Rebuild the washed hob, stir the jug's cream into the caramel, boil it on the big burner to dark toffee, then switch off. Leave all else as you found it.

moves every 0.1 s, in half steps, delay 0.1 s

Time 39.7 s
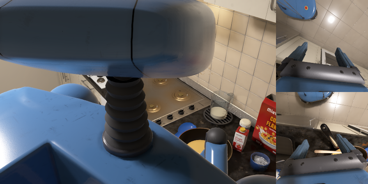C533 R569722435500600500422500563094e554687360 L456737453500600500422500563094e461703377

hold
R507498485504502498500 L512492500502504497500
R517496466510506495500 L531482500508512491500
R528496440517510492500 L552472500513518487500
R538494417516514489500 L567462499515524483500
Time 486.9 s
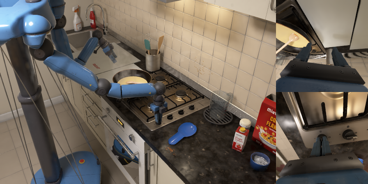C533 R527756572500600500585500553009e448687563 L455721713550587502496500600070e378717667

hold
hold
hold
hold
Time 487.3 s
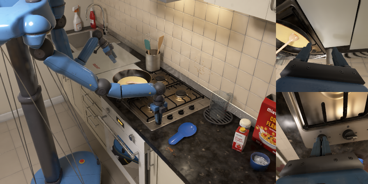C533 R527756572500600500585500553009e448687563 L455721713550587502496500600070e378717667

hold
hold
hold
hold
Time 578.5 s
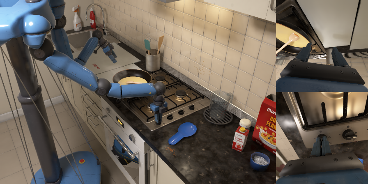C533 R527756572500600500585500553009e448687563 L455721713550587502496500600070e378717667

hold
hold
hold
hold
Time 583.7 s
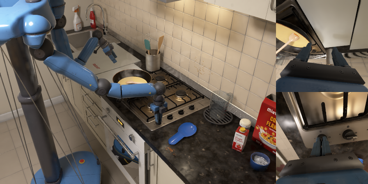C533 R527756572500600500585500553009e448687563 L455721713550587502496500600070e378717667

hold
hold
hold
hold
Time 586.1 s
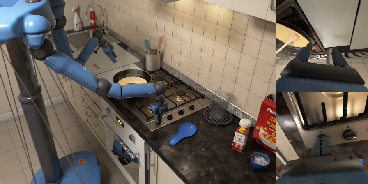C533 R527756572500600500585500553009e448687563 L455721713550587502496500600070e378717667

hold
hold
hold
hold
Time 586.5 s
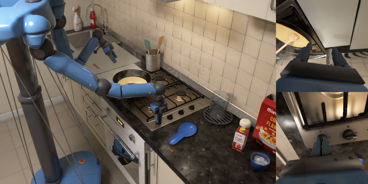C533 R527756572500600500585500553009e448687563 L455721713550587502496500600070e378717667

hold
hold
hold
hold
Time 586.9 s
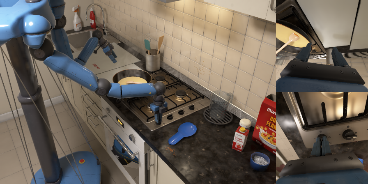C533 R527756572500600500585500553009e448687563 L455721713550587502496500600070e378717667

hold
hold
hold
hold
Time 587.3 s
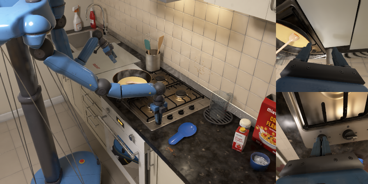C533 R527756572500600500585500553009e448687563 L455721713550587502496500600070e378717667

hold
hold
hold
hold
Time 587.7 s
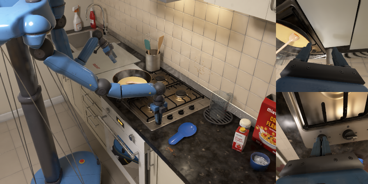C533 R527756572500600500585500553009e448687563 L455721713550587502496500600070e378717667

hold
hold
hold
hold
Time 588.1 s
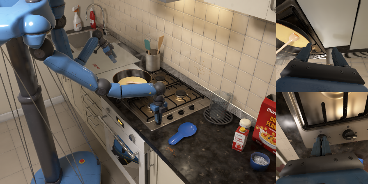C533 R527756572500600500585500553009e448687563 L455721713550587502496500600070e378717667

hold
hold
hold
hold
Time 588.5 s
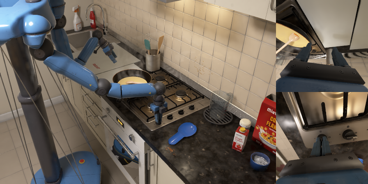C533 R527756572500600500585500553009e448687563 L455721713550587502496500600070e378717667

hold
hold
hold
hold
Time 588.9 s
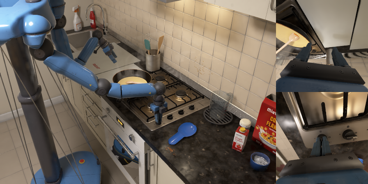C533 R527756572500600500585500553009e448687563 L455721713550587502496500600070e378717667

hold
hold
hold
hold
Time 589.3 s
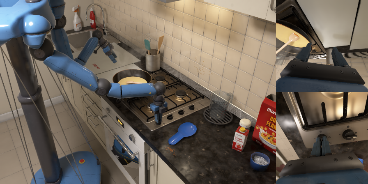C533 R527756572500600500585500553009e448687563 L455721713550587502496500600070e378717667

hold
hold
hold
hold
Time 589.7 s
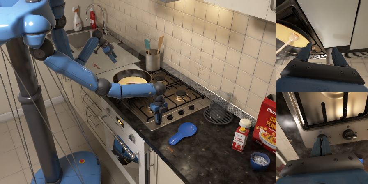C533 R527756572500600500585500553009e448687563 L455721713550587502496500600070e378717667

hold
hold
hold
hold
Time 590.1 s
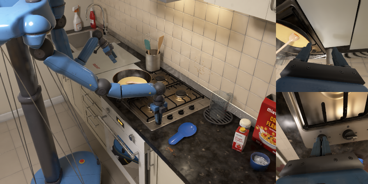C533 R527756572500600500585500553009e448687563 L455721713550587502496500600070e378717667

hold
hold
hold
hold
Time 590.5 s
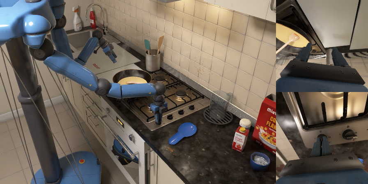C533 R527756572500600500585500553009e448687563 L455721713550587502496500600070e378717667

hold
hold
hold
hold
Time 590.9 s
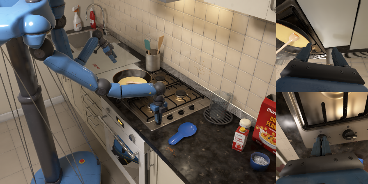C533 R527756572500600500585500553009e448687563 L455721713550587502496500600070e378717667

hold
hold
hold
hold
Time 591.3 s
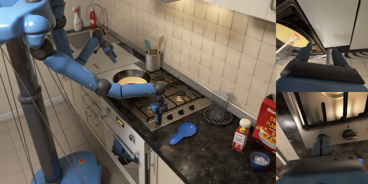C533 R527756572500600500585500553009e448687563 L455721713550587502496500600070e378717667

hold
hold
hold
hold
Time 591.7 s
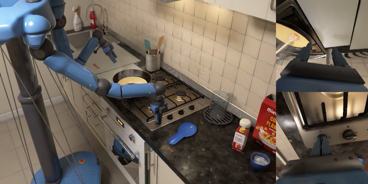C533 R527756572500600500585500553009e448687563 L455721713550587502496500600070e378717667

hold
hold
hold
hold
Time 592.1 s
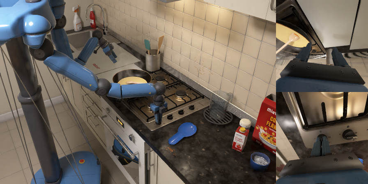C533 R527756572500600500585500553009e448687563 L455721713550587502496500600070e378717667

hold
hold
hold
hold
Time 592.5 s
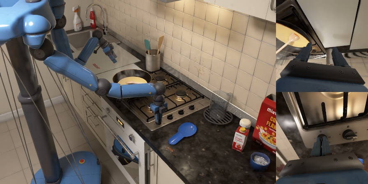C533 R527756572500600500585500553009e448687563 L455721713550587502496500600070e378717667

hold
hold
hold
hold
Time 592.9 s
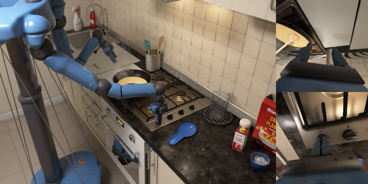C533 R527756572500600500585500553009e448687563 L455721713550587502496500600070e378717667

hold
hold
hold
hold
